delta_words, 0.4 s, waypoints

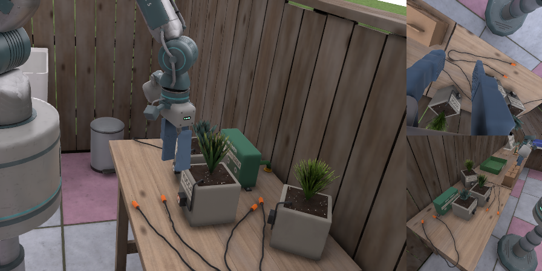R -25 466 869, 1 100 0, -54 0 84, 52. Base. Camera 1646, 5 42 91, 99 -12 0

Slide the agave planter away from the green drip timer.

R left 12 down 4 away 168 tipaway 3 cw 4 tipright 4 close 1 B500500500
